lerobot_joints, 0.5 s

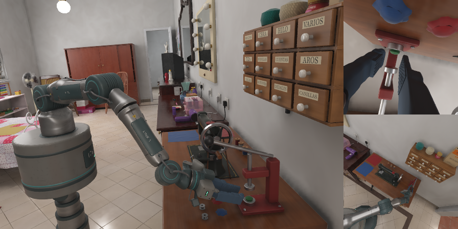R joints 39 77 65 -64 -43 41, 779 -406 816, 92 6 -40, -4 100 6, 32. Torso joints 213. Camera 563 -1090 1278, 2 97 -25, 100 -5 -8
{"j1.pos": 38.8, "j2.pos": 77.5, "j3.pos": 64.7, "j4.pos": -64.5, "j5.pos": -43.3, "j6.pos": 40.6, "grip.pos": 35, "t1.pos": 213.0}

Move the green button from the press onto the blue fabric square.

{"j1.pos": 36.8, "j2.pos": 82.7, "j3.pos": 53.4, "j4.pos": -68.3, "j5.pos": -39.6, "j6.pos": 48.0, "grip.pos": 35, "t1.pos": 213.1}
